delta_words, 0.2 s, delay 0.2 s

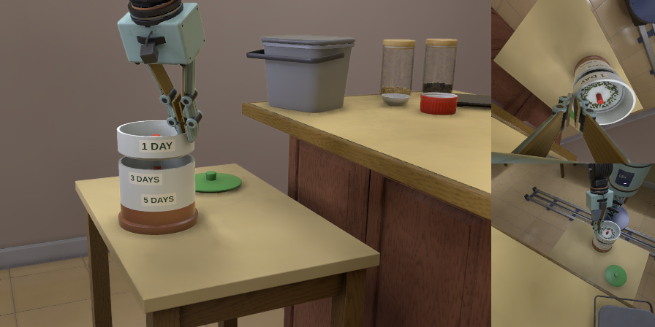R -110 238 1114, 16 91 38, -93 1 36, 5. Camera 437, 0 27 96, 100 -1 0

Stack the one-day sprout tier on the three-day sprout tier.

R down 5 near 1 tipaway 0 close 5
